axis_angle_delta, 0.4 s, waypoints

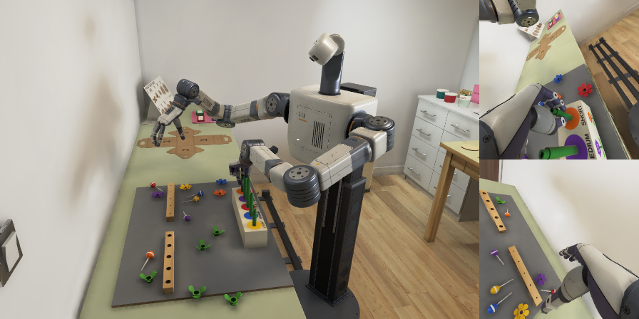R 470 -450 280, 0 0 -100, 100 0 0, 96, tips 15 -12 123, 21 106 124, 4 106 125, -13 107 122, -28 104 102. L 278 -212 122, 2 -3 -100, 25 97 -2, 5, tips 15 -36 124, 24 -57 125, 6 -55 126, -10 -42 58, -21 -41 53. Base. Camera 1101 789 806, -57 -71 -41, -78 62 1

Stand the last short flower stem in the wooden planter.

left position: 0.0 0.0 -0.6; gripper: 0.0; thumb: 0.0 -0.6 -0.2; index: -0.1 0.3 -0.1; middle: 0.0 0.4 -0.2; ring: 0.0 0.0 -0.1; little: 0.0 0.0 0.0
